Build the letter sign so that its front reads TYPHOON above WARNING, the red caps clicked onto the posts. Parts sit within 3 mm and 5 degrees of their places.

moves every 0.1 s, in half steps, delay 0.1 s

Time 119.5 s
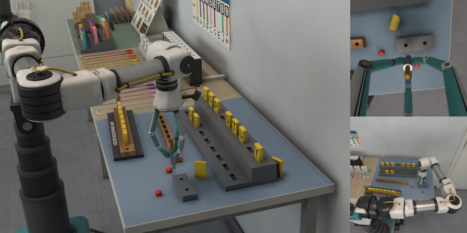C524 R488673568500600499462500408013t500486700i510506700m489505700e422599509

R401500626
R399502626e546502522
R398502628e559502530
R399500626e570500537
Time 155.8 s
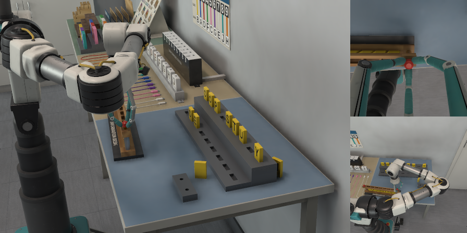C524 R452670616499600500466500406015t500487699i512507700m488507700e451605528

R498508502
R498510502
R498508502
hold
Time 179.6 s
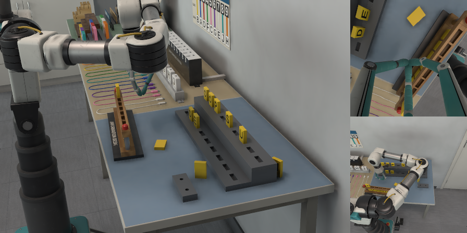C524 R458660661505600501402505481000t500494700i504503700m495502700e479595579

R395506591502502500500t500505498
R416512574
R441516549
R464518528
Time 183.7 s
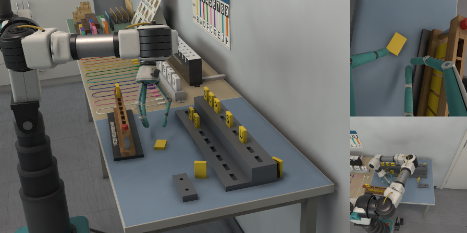C524 R469687642494588454401499512037t500446699i510506699m491505700e481597591

R515536482
R505526493
R500526498
R498526500
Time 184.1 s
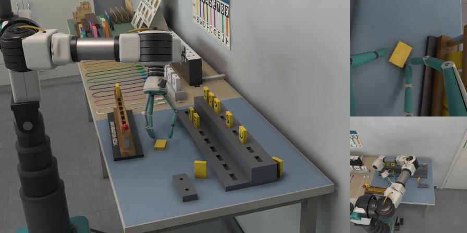C524 R473694637492586450401500515037t500446699i510506699m491505700e481601590

R498528502
R498522502
hold
hold
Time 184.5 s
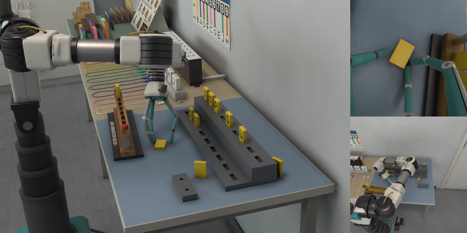C524 R473698637493586450401500515037t500446699i510506699m492505699e481603590

Rm495501501
Rm492502502
Rm490503503
Rt500510500i493496499m495500503
Rt500508501m498500502
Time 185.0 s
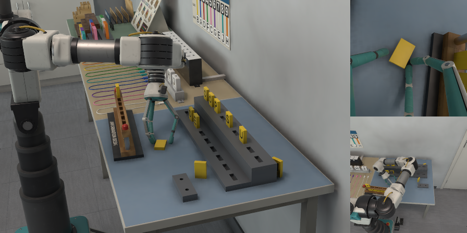C524 R473699637493586450401500514032t500450699i508505699m493505698e481603591

Rt500510500i495497499m504497500
Rt500510500m505495499
Rt500511499m506494499
Rt500512499m506493498
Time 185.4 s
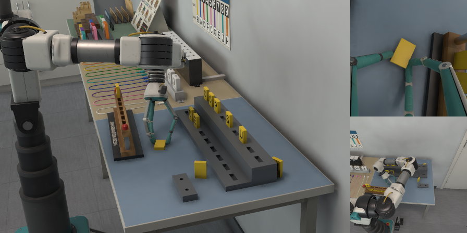C524 R473699637493586450401500514023t500458700i506503699m496503699e481603591

Ri496498498m506492497
Rm505491496
Ri494496497m504492497
Ri496497498
R498500502i495497498
Ri492495497
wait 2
R498480502
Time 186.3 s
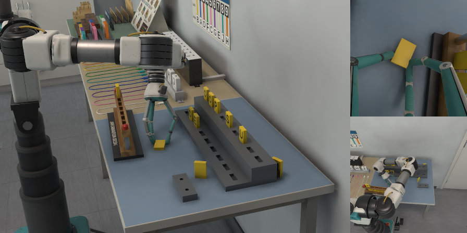C524 R473699637493586450401500514022t500459700i506504699m496504699e481603591

R498462500502500500500
R498452498512498500500
R497456492527496497500
R496466483549492496500
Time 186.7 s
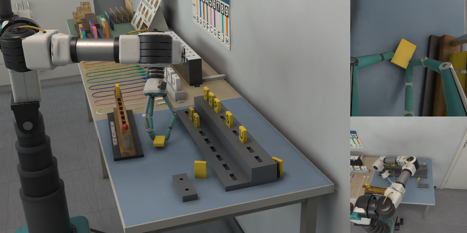C524 R473694637493588453401500514022t500459700i505504699m495504699e480601588

R495472475569488495500
R496478469584486493500
R494480467592484494500
R494484467593484496500e346528258
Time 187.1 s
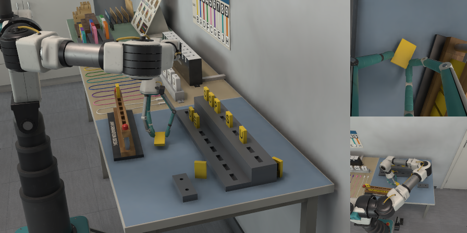C524 R473691635498599490400499507022t500459700i505504699m495504699e474598561

R496488467595484498500e321532281
R498490467591486500500
R500494470589488502500
R504498470582488503500
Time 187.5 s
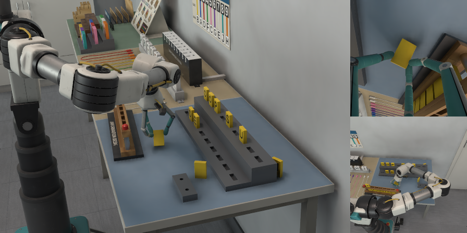C524 R472689634496591541400498496022t500459700i505504699m495504699e448603525

R508504471578490502500
R512508471572492503500
R512512471562496502500
R511514477548498502500
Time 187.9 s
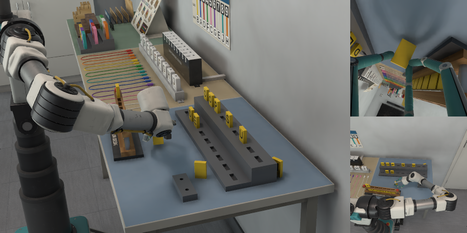C524 R472688631490562578401498488022t500459700i505504699m495504699e426608512

R506514483532498500500
R501512492
R498508498508500499500
hold
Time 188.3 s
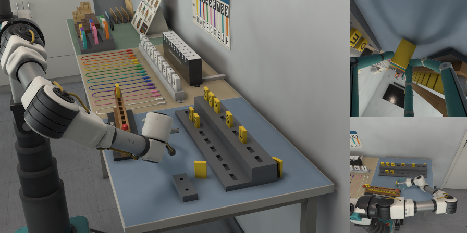C524 R473689629489551585401500487022t500459700i505504699m495504699e424610511

hold
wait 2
R498500502
R498502502
R498506502
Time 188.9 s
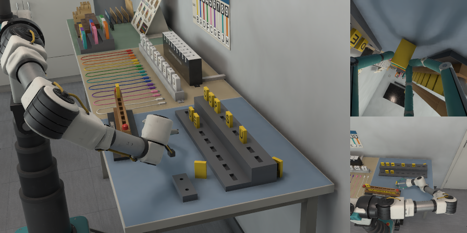C524 R473690629489550586401500488022t500459700i505504699m495504699e424610511

R498508502
R498510502
R498510502
R498496502
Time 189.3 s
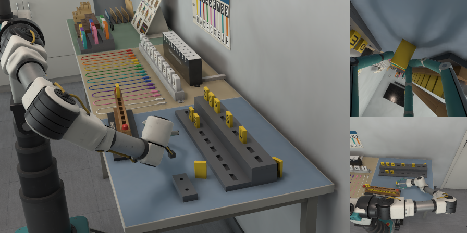C524 R473691629489550586401500488022t500459700i504504698m494503699e425611511

hold
hold
hold
hold
